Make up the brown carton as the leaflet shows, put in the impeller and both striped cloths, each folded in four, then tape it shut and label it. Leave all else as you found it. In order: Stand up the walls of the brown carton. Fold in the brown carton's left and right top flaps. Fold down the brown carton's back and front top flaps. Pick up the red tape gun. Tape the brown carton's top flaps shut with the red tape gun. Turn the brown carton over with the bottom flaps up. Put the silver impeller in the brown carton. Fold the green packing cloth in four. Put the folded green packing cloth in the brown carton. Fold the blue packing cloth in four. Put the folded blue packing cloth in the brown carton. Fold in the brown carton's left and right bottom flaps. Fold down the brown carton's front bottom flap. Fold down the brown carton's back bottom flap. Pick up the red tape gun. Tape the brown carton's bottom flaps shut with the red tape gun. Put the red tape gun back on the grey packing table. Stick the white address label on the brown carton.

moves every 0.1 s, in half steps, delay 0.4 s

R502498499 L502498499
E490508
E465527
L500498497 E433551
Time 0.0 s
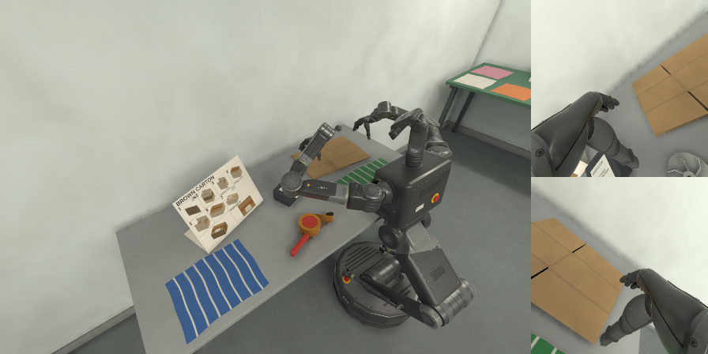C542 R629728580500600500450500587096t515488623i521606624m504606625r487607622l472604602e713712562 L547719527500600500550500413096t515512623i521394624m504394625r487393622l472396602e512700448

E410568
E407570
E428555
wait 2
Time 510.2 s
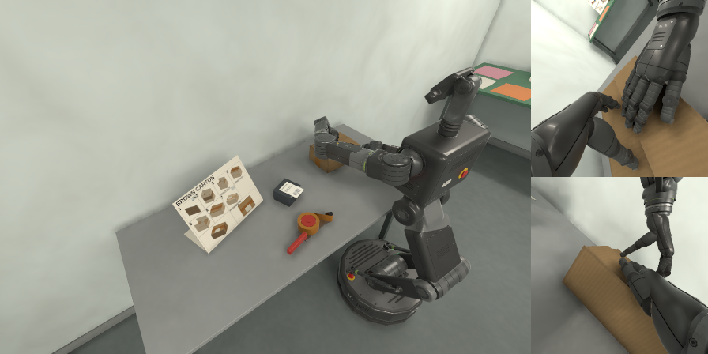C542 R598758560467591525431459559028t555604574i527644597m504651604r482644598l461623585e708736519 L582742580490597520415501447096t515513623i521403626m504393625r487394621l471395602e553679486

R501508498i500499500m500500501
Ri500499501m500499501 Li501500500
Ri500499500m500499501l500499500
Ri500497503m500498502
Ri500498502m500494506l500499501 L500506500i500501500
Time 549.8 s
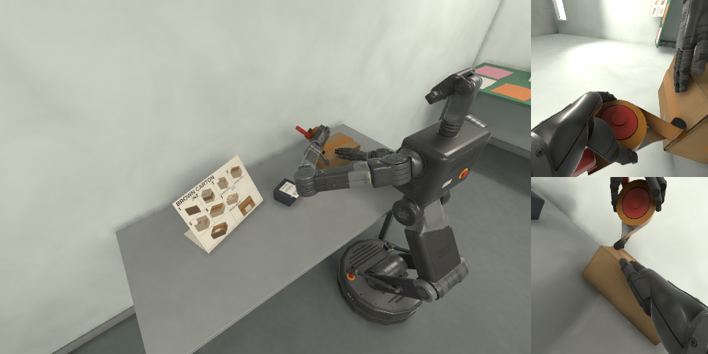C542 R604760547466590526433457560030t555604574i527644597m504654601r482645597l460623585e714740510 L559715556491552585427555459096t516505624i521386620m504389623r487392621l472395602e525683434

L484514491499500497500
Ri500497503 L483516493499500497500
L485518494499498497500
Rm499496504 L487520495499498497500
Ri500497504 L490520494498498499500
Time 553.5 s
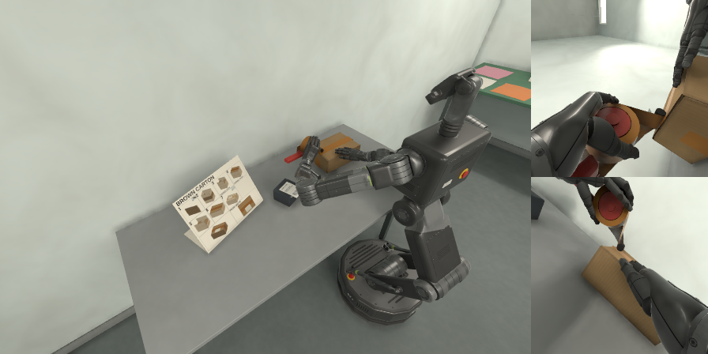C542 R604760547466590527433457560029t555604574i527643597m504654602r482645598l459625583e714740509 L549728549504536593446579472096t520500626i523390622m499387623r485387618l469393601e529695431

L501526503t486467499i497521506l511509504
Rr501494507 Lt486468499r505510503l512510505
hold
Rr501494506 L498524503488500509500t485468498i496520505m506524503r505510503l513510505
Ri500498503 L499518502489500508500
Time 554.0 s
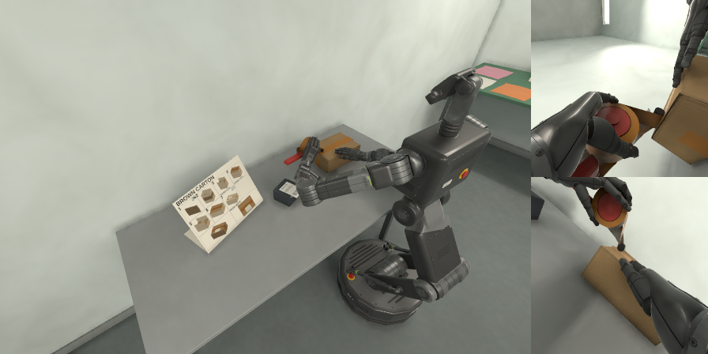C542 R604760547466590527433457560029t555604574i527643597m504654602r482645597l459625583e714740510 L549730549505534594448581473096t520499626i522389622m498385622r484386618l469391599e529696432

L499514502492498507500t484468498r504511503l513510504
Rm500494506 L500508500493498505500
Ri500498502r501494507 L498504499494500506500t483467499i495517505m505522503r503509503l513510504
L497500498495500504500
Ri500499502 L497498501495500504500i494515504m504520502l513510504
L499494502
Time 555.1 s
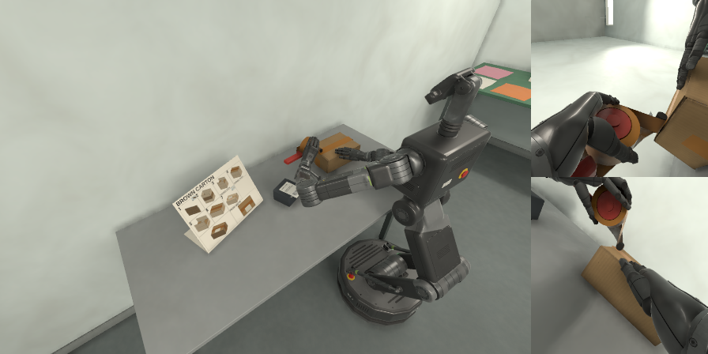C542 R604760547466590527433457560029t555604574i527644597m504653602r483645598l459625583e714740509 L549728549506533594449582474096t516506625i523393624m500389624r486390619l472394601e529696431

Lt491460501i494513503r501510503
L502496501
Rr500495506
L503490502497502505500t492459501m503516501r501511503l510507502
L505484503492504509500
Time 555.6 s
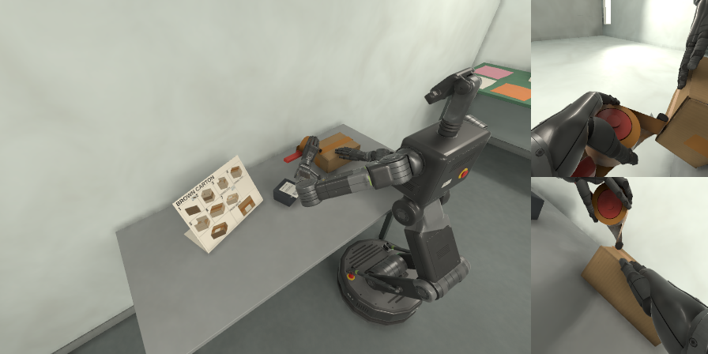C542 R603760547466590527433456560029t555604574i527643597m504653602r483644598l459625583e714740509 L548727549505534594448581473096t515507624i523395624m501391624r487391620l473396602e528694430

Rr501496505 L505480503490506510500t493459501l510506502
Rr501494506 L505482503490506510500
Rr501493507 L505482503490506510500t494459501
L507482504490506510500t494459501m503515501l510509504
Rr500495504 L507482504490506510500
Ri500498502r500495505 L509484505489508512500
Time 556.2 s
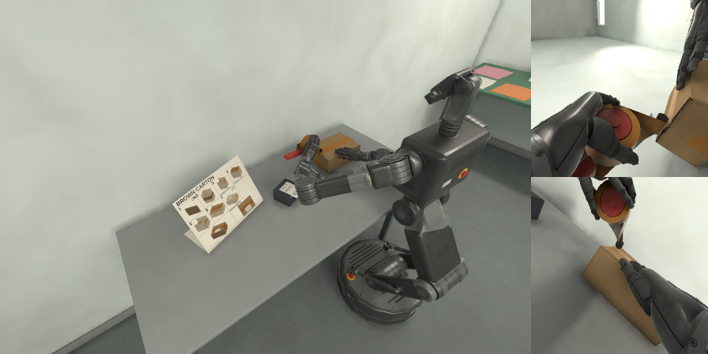C542 R604760547466590527433456560029t555604574i527644597m504653602r482645598l459625583e714740509 L549724549506539592443577471096t516507624i523395624m501391624r487391620l473395602e527691430

L510484503489508512500
Rm501495506 L509484505489508512500t493459501r501511503l510507502
L509486505487506511500
L509486505489506512500
Rr501495506 L511486504490506510500r501512503l509505501
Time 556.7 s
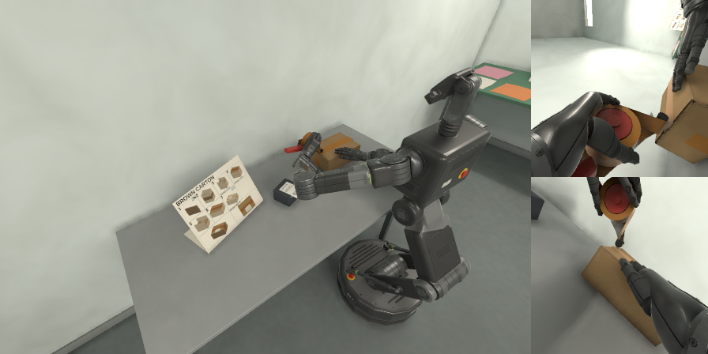C542 R603760547466590527433457560029t555604574i527644597m504653602r482645597l459625583e714740509 L551721550507547588435569468096t518507624i523395624m501391624r487391621l473396602e525685430

L509486505490508510500
L507490504
Rm501495505 L503494504495502504500t494458501l509503500
Rr500495505
Rm500495506
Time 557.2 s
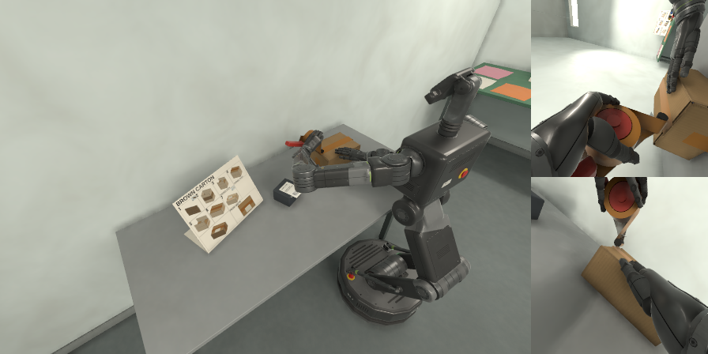C542 R603760547466590527433457560029t555604574i527644597m504654602r482645597l459625583e714740509 L553719550507556583428560466096t518507624i523394624m501391624r486391621l473397602e524677433

Rm500494506
hold
Rm500495505
Ri500498503m501494506 L503498502
hold
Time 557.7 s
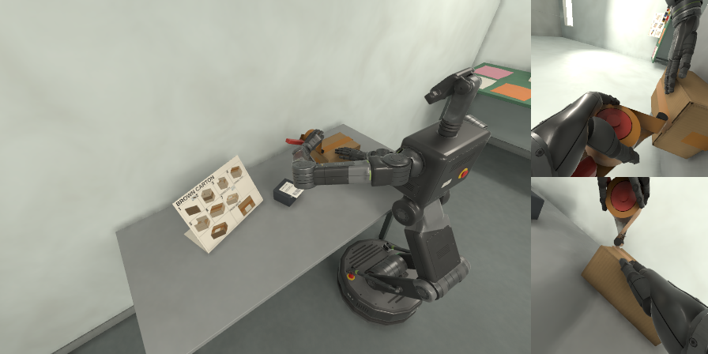C542 R603760547466590527433457560030t555604574i527644596m504654601r482645597l459625583e714740509 L553718551507558581426558465096t518507625i523394624m500390624r486391621l473397602e524674434

Rr501494506
Ri500499501 Lt495457501r501513504l508504501
Rm500494507
hold
Ri500498502 L500500500
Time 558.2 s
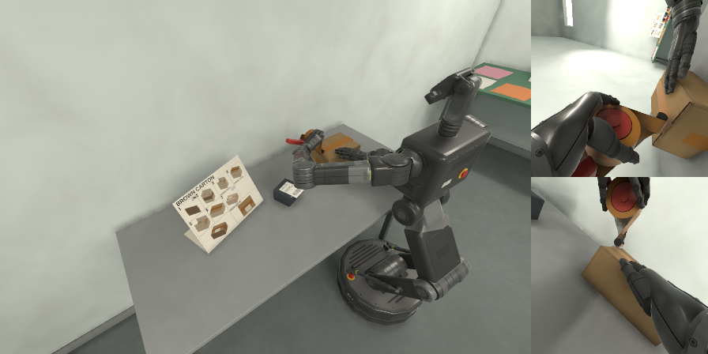C542 R603760547466590527433456560029t555604574i527644597m504653602r482645597l459625583e714740509 L553718551507558581426558465096t518507625i523394624m500390624r486391621l473397602e524674434

L497504501r502515504
R503514499i500497502 L494506499501498503500
L494508499
Rr500494507 L493506496499498502500
Ri500497504 L493504496
Ri500497503 L491502495499500502500
Ri500497504r501494506 L491502495
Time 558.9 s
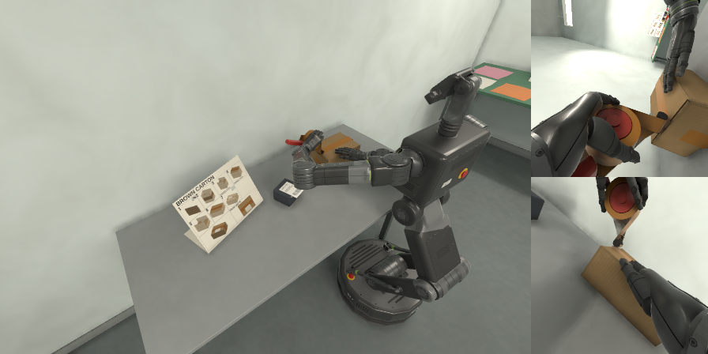C542 R603760547466590527433456560029t555604574i527643597m504654602r482645597l459625583e714740509 L552720551507558581426557465096t519506625i523394624m500390624r486391621l473397602e524674434

Rm501494506 L491504495
L493504496t493457500m504515500l507504501
Ri500498502 L495506497
Rr501495505 L497506498
Ri500499502 L498506499e500496504
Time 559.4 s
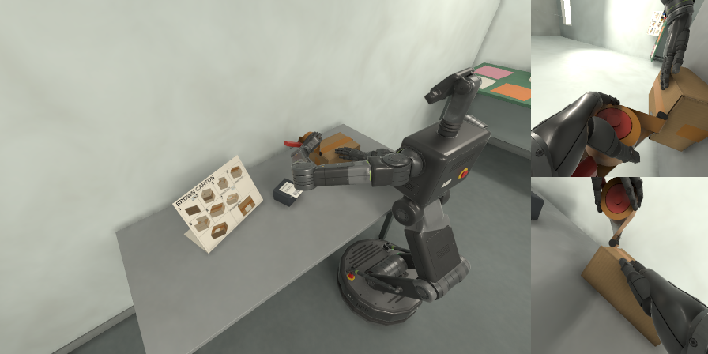C542 R603760547466590527433456560029t555604574i527643597m504653602r482645598l459625583e714740509 L550721549506559581426557464096t519506625i523394624m500390624r486391621l473397602e524675433

Ri500498502 L498506499
Ri500498502 L498506499
Ri500499501 L500506500
Ri500498502 L502504501
Ri500498502 L503504502
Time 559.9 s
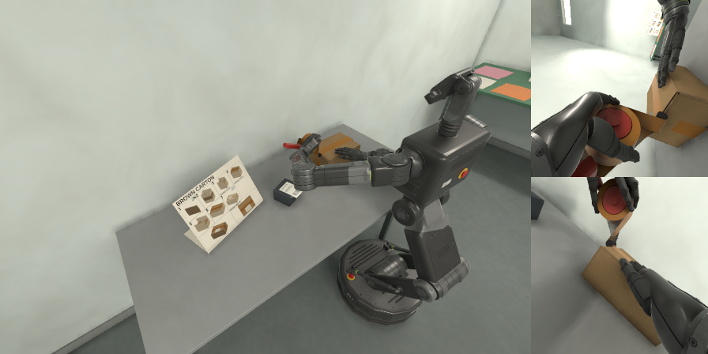C542 R603760547466590527433456560029t555604574i527644597m504653602r482645597l459625583e714740509 L549723549506559581426557464096t519505625i523394624m501390623r486390621l473397602e524675433

L503506502
L505506503
L508504502t492457500
L510500503
L512498507
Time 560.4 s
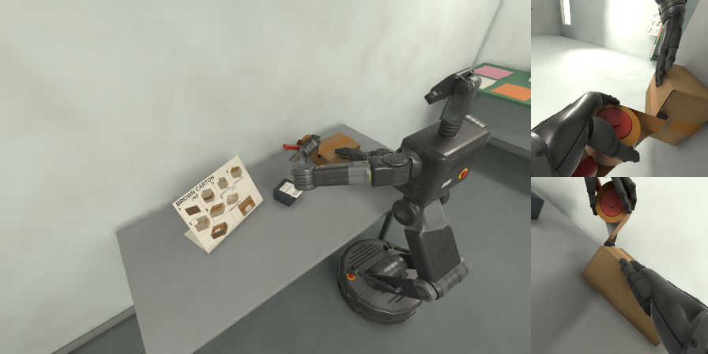C542 R603760547466590527433457560029t555604574i527643597m504653602r482645597l459625583e714740509 L548726549506559581426557464096t519505625i523394624m501390623r486390621l473397602e524676434

Rr501495506 L514498508
hold
Lt496455500l506505502
Ri500498503
Lt498455501
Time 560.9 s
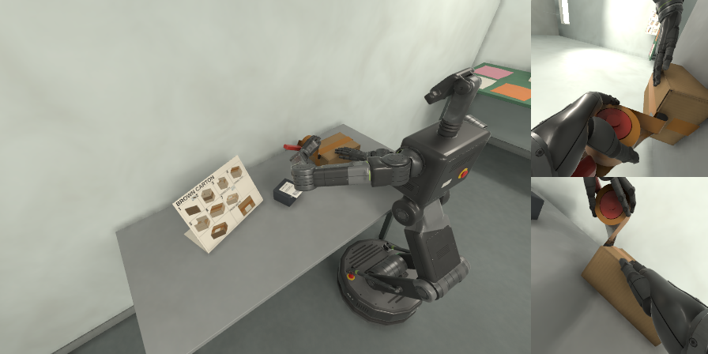C542 R603760547466590527433457560029t555604574i527643597m504653602r482645597l459625583e714740509 L549727549505559580425556464096t517506625i523394624m501390623r486390621l473396602e524676434

Rm501495506r501495505
Ri500499502 L509496505
Ri500499501 L510498506t499454501l505505502
Rr501495506 L512500507
L510504506
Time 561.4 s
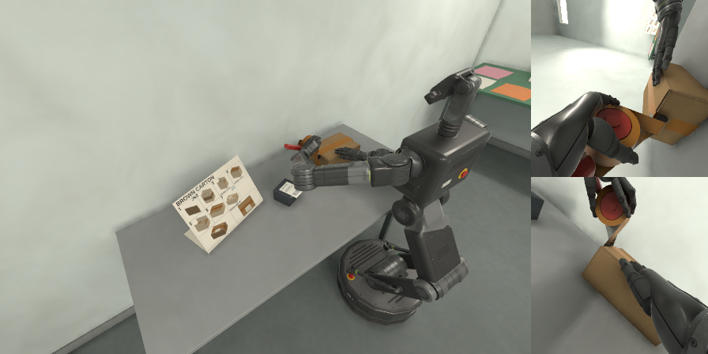C542 R603760547466590527433456560029t555604574i527644597m504653602r482645598l459625583e714740509 L549727549505560580425555463096t517507624i523395624m501390623r486391621l473396602e524677435

Rm501495505 L509506505
Rr501496504 L510508503t500454501
L510510503
Ri501500500 L510510503
Rr501496505 L507510504
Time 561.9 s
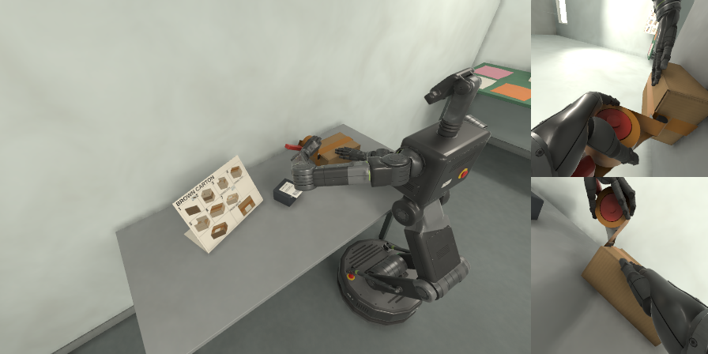C542 R603760547466590527433456560029t555604574i526643598m504653602r482645598l459625583e714740509 L550728550504560580425555463096t517508624i522396625m501391623r486391621l474396602e524677435

L507510504
Ri501499499 L508512502i497510502m502514501l503506503
Ri501499500r501494506 L508512502
Ri501499499m501495506r501493507 L508512502
Ri501500498r501494506 L507512504
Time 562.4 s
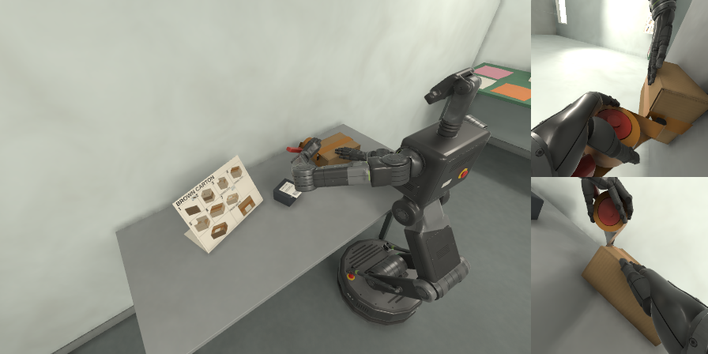C542 R603760547466590527433457560029t555604574i527644597m504654602r482645597l459625583e714740509 L550731550505560580425555463096t519507624i521398625m501391623r486391621l474396602e525679436

Ri501501497r501496504 L507512504
Ri501502496m501496505
Ri501502495m501496504
Ri501502496r501495505 L508496502
Ri501503494m501494506
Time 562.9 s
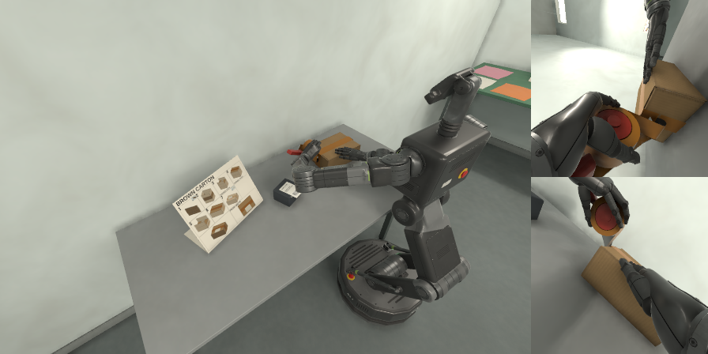C542 R603760547466590527433456560029t555604574i527643597m504653602r482645598l459625583e714740509 L550735550505560580425555463096t519507624i521400626m501391623r486392621l474397602e525681437

Ri501503494m501495505
Rm502496504 L503494502500502496500
Ri500501498m502496504r501495505 L498492499498506492500
Ri499500499 L494490499496508491500
Rm501496503r501495506 L492490498496508491500t495455500i498508501m503515501l503506503
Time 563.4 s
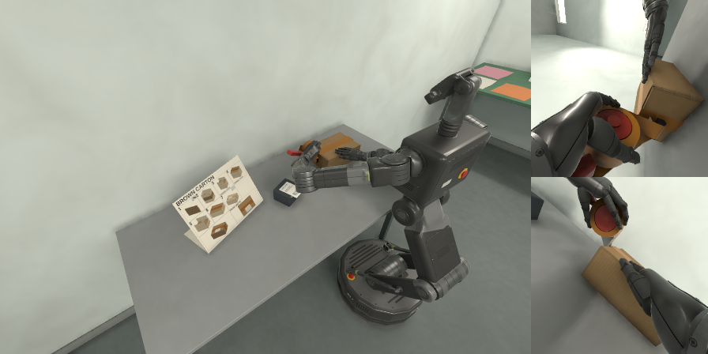C542 R603760547466590527433456560030t555604574i527645595m504653602r482645597l459625583e714740509 L550736550505559580425555463096t519507624i521400626m501391623r486392621l474397602e526682437

Rm501496503 L492490498495506493500
Ri500500499m501497501 L490492497495506493500
Ri500499500m501498500r501495505 L490492497497508494500t492457500i498509502l504508504
Ri500500499m501499499 L494494494497510496500
Ri500499500m501497501 L497492496498512499500
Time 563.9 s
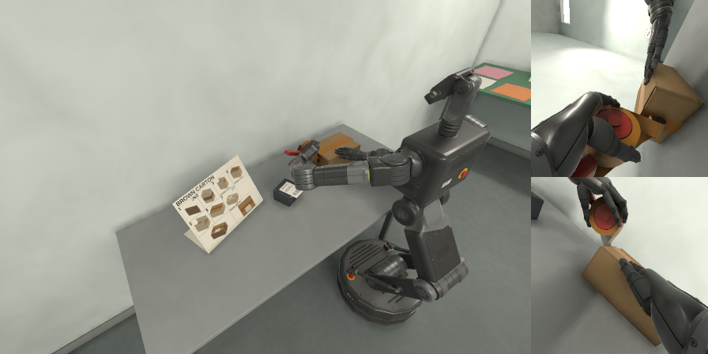C542 R604760547466590527433456560029t555604574i527644597m505653602r482645598l459625583e714740509 L549735549511561578426558465096t521505625i521399625m501390623r485392621l473396602e525680438

Ri500500499 L500492496500512500500t490457500r504515503l506510504
Ri500499500 L502494497500510500500
Ri500500499 Lt489457500l506509504
Ri500499499m500498503 Ll505506503
Ri500500498
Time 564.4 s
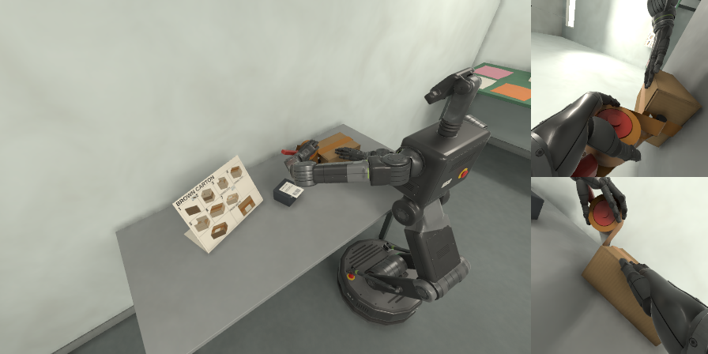C542 R603760547466590527433457560029t555604574i527644597m505653600r482645597l459625583e714740509 L547734548519563575426560469096t522505625i522398625m501390623r485392621l472396602e525678441

Ri500500498m500498504r501494507 Lt488456500i498509502r504514503l505510504
Ri501502496
Ri501501496m500497504 L505496503l506511505
Ri501503494 L509496505
Ri501502496m499496505 L512496507
Ri500499502 L512496507
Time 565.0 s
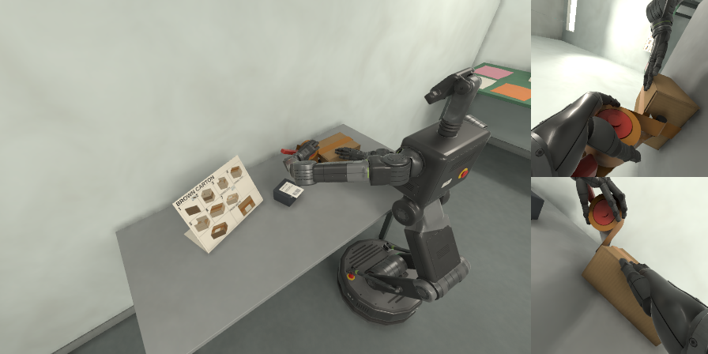C542 R603760547466590527433457560029t555604574i526644596m505653600r482645597l459625583e714740509 L548734547522563575425560471096t521506625i522399625m501390623r486392621l472396602e526678442

L512496507
Ri499497505 L514496508
Rm500496506r502493507 L512500507
L510504506
Ri500499501m500495506r503493507 L509506505
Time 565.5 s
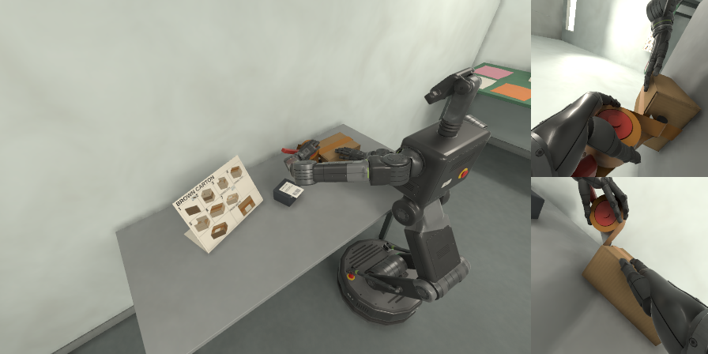C542 R604760547466590527433457560031t555604574i528647592m504654600r482646596l459625583e714740509 L549734548522563574425560471096t520508624i522400626m502391623r486393622l472397603e526678442

Rm500493508 L507506504t493453500m501514501
Rr503493508
Ri500498502m500494507 L508500502
Rm500492508
Rm500492508r503493507
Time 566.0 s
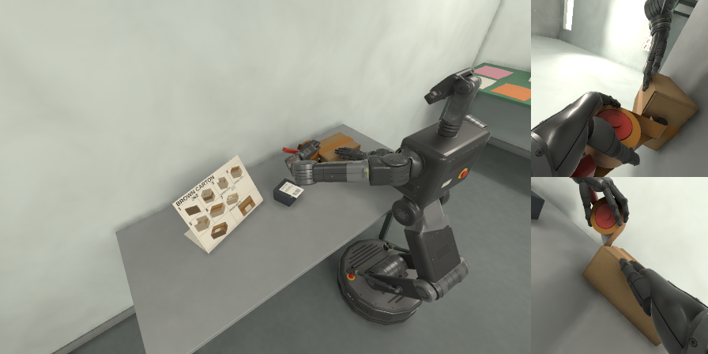C542 R603760547466590527433457560030t555604574i527644596m504654601r482645597l459625583e714740509 L550735549521564574424559471096t518509624i522401626m502392624r486393622l473397603e526678443

Ri499499501m500493507
Rm500496504 L510494503502502501500t494454500r502513503l506509504
Ri499499501m500497503 L513492505500502504500
Rm500496503 L514490508496500507500
Rm500496504 L516490509496500507500
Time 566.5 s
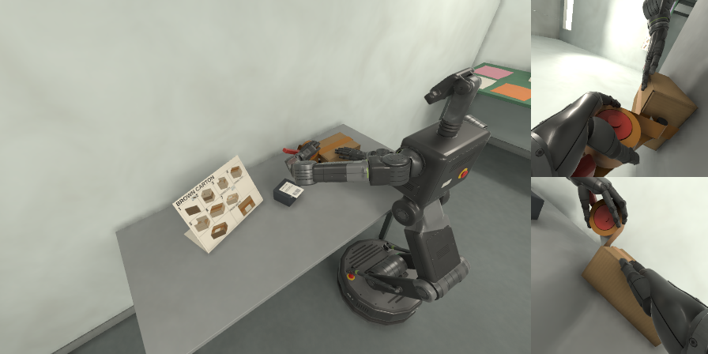C542 R603760547466590527433456560029t555604574i527643597m505653602r482645598l459625583e714740509 L550736549521564574424559471096t518508624i522401626m501392624r486393622l473397603e526679443

L517490507496500507500
Ri499498502m499495505 L517490507496500507500
Rm499495506 L515490506495500509500
Ri499498503m499494506 L515490506495502509500t495454500l506510505
L514490508495502509500
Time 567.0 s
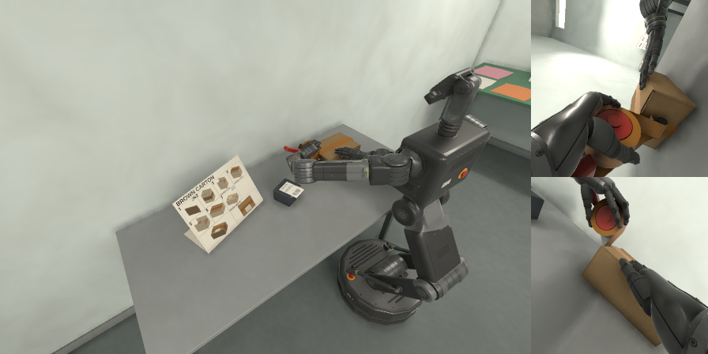C542 R603760547466590527433457560029t555604574i527644596m505654601r482645597l459625583e714740509 L551735550517567572421554469096t519507624i522401626m501392624r486393622l473396602e526676444

Rm499495506 L514492508495500509500
Ri498498503m499494507 L516492509495500509500l505507503
L517492507495500509500
Ri499499501m500495506 L517492507495502509500
Ri499498502 L515492506495500509500
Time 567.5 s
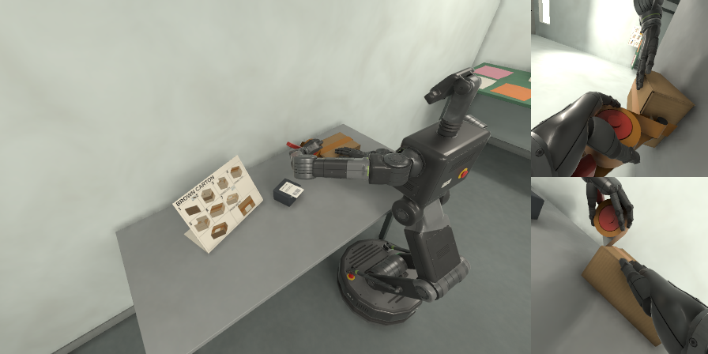C542 R603760547466590527433457560029t555604574i527644597m505653601r482645597l459625583e714740509 L553734551512571569417545467096t519507624i522401626m501392624r486393622l473397603e526671445

Rr503494507 L514492508496500507500
Ri499499501m500496504 L515492506496500507500
L514494508493500508500
Rr503495505 L517494507493500508500
Ri500499500m499495505 L517494510494500510500
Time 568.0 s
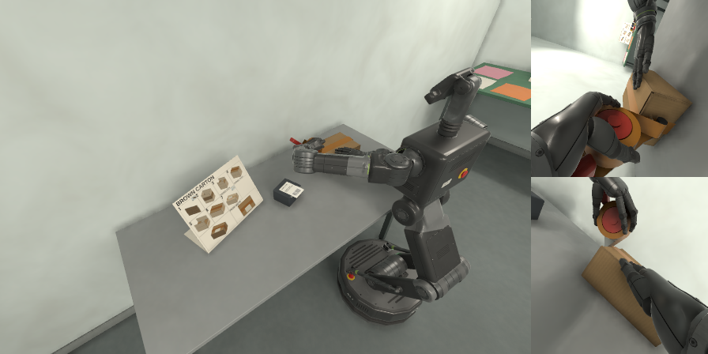C542 R603760547466590527433456560029t555604574i526643598m504654602r482645598l459625583e714740509 L555734552505576565413536465096t519506624i522401626m501391624r486392622l473396602e526666448

Ri500499500 L518494508494500510500
Ri500499499 L520496509493500512500
Ri500499499 L520496509493502512500
Ri500500498 L517496510495502509500
Ri500501497 L512496507498500503500
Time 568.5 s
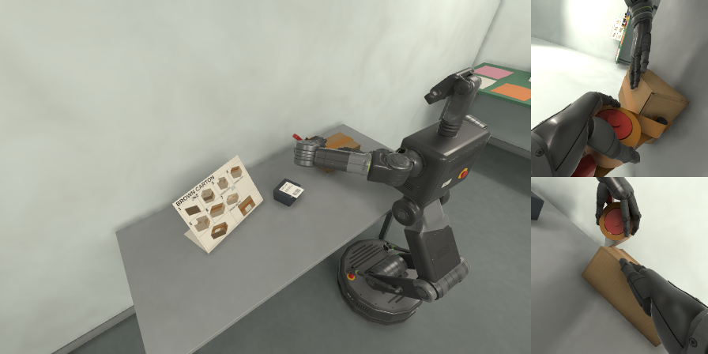C542 R603760547466590527433456560029t555604574i526643598m504653602r482645598l459625583e714740509 L557733553498579561411527463096t519507624i522401626m501391624r486392622l473396602e527660452

Ri500501496
Ri500502495m500496505
Ri501503494
Ri500500499
Ri500498503m500495505 L503498499
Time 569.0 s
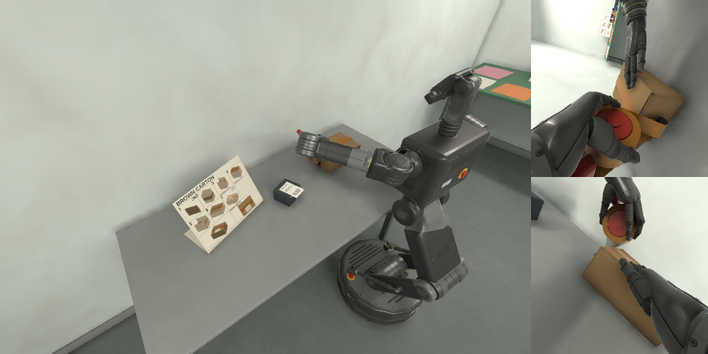C542 R603760547466590527433456560029t555604574i526643598m504653602r482645598l459625583e714740509 L559733554491582557409516462096t519507624i522401626m501392624r486393622l473397603e530653457

Ri500498504m500494506 L496498495
Ri500498504m500495505 L491498492
Ri500499502m499494506 L485498489
Rr502493507 L479494488503500495500t492457500m501515501r503514503
L476492486504500493500
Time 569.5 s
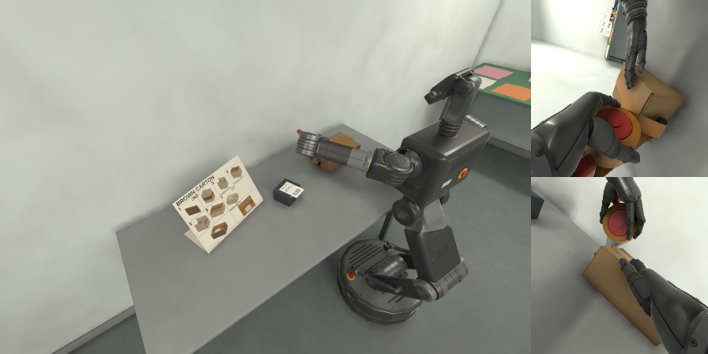C542 R604760547466590527433457560030t555604574i527645594m504654601r482645597l459625583e714740509 L559733554491582557409516462096t519507624i522401626m501391624r486392622l473397603e530653457

Ri500499502m499494507 L474490485505500491500
Rm499493507 L478490486507500492500e490510476
L478490486507500492500t491457500
Ri501500500r502493507 L478490486507500492500
Ri500499501m499493508 L476490486505500491500
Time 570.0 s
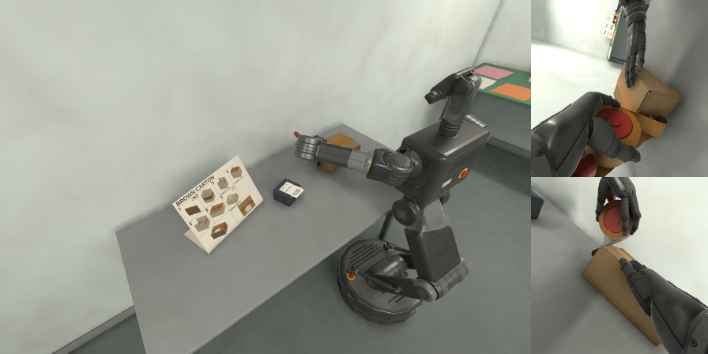C542 R604760547466590527433457560030t555604574i527644596m505654601r483645597l459625583e714740509 L555732552494581558409520463095t521506625i522400626m501391623r486392621l473397603e528655453

Rr502493507 L478492486505500491500
Ri500499500r502493508 L487494490
Rr502493508 Lt490457500r504514503
Ri500498501
Ri500498502r502493507
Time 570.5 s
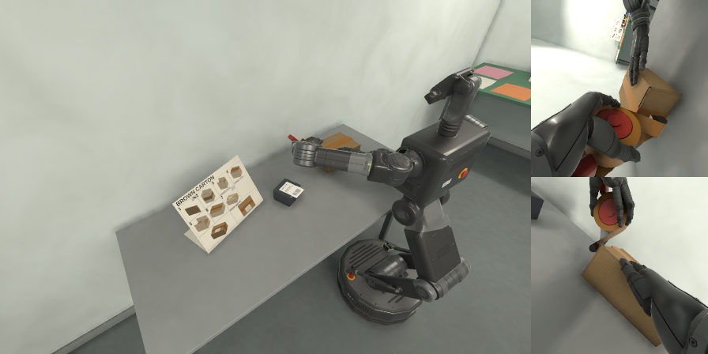C542 R603760547466590527433457560030t555604574i527644596m504653601r482645597l459625583e714740509 L549731549500579562411528464095t521506625i522400626m501391623r486392621l473397603e526658447

Ri500499501
R503506499i500500501
R504490497
R503474499i500499502m500494506
R503462499i500500501r502495505
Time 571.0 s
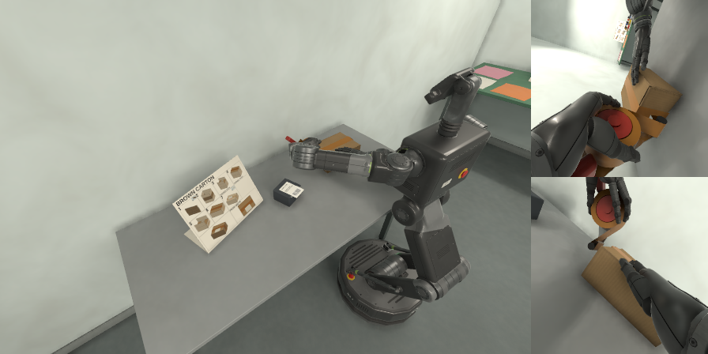C542 R603760547466590527433456560029t555604574i527643596m504653602r482645598l459625583e714740509 L547730547502578563412531464095t520506625i522400626m501391623r486392621l473397603e525660445

R520458509495498497500i500500499m500497503r502497503
R553458525495494497500m500504496r499504496
R580464538495492497500m500506494r498506494 Lt489456500
R590468544494492499500r498506494e593444550
R590468544494492499500
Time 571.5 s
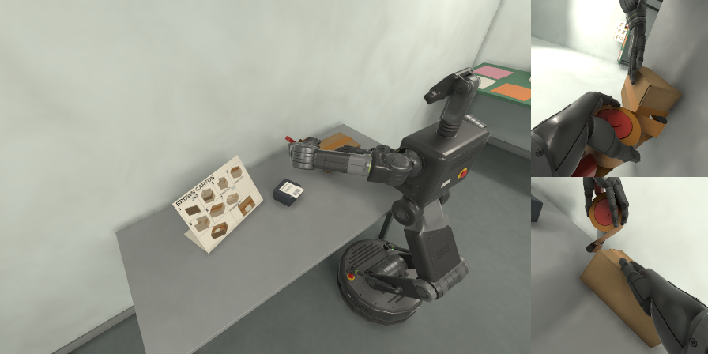C542 R604755547468591525432460561026t555604574i527643598m504647608r484638604l459625583e713739511 L547731548502578563412531464095t520506625i522400626m501391623r486392621l473397603e525660445

R589468546494492499500
R587468545494490499500 L501496498
R587468545494490499500
R587474545494492499500
R589482546494492499500
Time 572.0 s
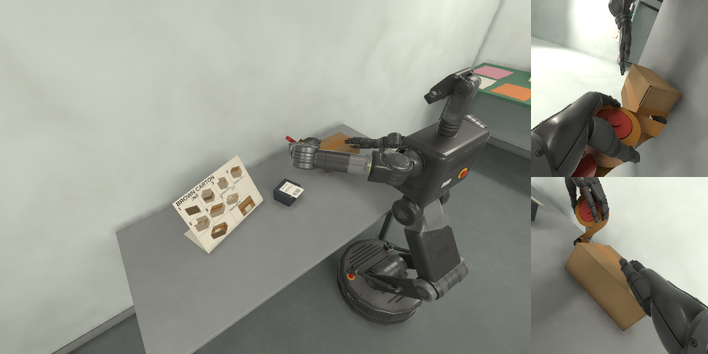C542 R622747556468593519427464559029t555604574i527643596m504653603r482645597l459625583e730729522 L548730548502578563412531464096t519506625i522400626m501391623r486392621l473396602e525660445

R588492543494492499500
R587494545494492499500
R586496544495492497500
R586494544495492497500
R584494543494492499500
